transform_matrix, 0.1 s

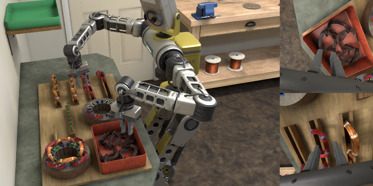R 433 -148 96, -19 -1 -98, 98 2 -19, 32. L 310 380 172, 0 0 -100, 72 -69 0, 21. Base. Camera 509 1409 1028, -20 -81 -54, -97 25 -1
right matrix: -0.018 0.982 -0.190 0.433 1.000 0.018 -0.005 -0.148 -0.002 -0.190 -0.982 0.096; gripper: 0.032
left matrix: 0.690 0.724 -0.004 0.310 0.724 -0.690 -0.002 0.380 -0.004 -0.001 -1.000 0.172; gripper: 0.021
base: 0.000 0.000 0.000

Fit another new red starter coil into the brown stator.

right matrix: -0.019 0.982 -0.189 0.431 1.000 0.019 -0.005 -0.148 -0.001 -0.190 -0.982 0.080
